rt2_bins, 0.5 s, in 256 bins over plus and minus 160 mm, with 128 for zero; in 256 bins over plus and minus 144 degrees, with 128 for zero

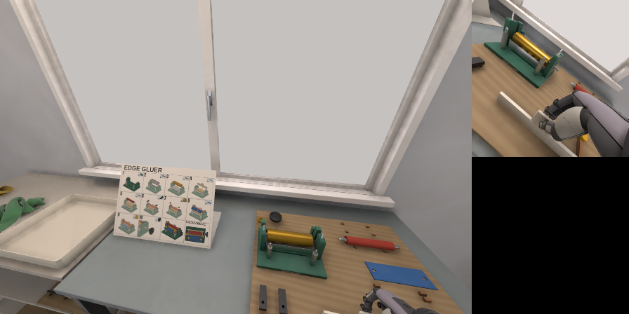R 369 -285 840, 0 26 -97, 100 -2 0, 0, tips 13 33 103, 19 46 105, 5 45 105, -8 34 51. Base. Head 9 26. Camera 141 12 1365, 89 14 -43, 15 -99 0

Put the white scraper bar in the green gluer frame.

0 131 131 154 128 128 128 255 128 128 128 128 128 128 128 128 128 128 129 125 128 128 128 128 128
